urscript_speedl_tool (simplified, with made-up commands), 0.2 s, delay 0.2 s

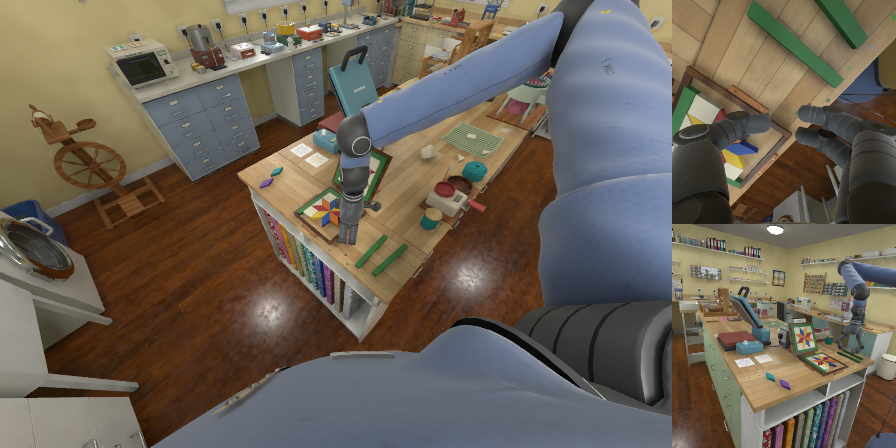R 45 634 448, 0 100 1, -18 1 -98, 30, tips 0 -27 159, 15 25 160, -15 25 160. Base. Head -12 52. Camera 713, 0 80 61, 100 0 0

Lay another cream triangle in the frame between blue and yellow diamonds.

speedl(in_tool([0.001, 0.002, -0.001, 0.00, 0.00, 0.00]), a=5)
rq_move(205)
set_thumb([0.000, 0.000, 0.000])
set_index([0.000, 0.000, 0.000])
set_middle([0.000, 0.000, 0.000])
set_base([-0.038, -0.105, 0.16])
set_head([0.00, 0.00])
